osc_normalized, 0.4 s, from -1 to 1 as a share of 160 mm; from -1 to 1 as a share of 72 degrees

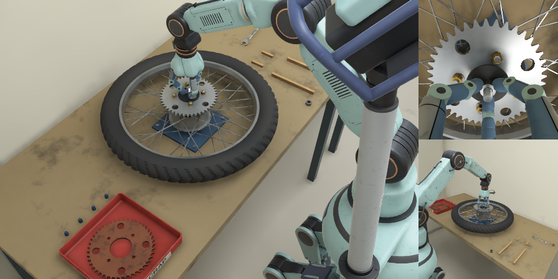R 550 53 146, 0 -1 -100, -83 -56 0, 15, tips 0 -16 146, 13 8 146, -13 8 146. Base. Camera -168 777 1083, 44 -49 -75, -76 -66 -1

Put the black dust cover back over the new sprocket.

[0.000, 0.000, 0.000, 0.000, 0.000, 0.000, 0.66, 0.000, -0.103, 0.036, 0.112, 0.072, 0.057, -0.109, 0.060, 0.047, 0.000, 0.000, 0.000]
